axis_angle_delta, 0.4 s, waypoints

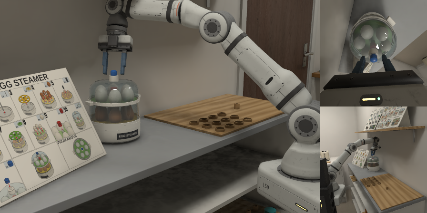R 512 -462 236, 19 29 -94, -83 55 0, 50. Base. Camera 998 974 477, -41 -88 -24, -91 42 0

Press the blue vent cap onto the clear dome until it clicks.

position: -0.1 0.0 1.5; rotation: 0.67 -0.65 -0.35 0.2
base: 0.1 0.0 0.0
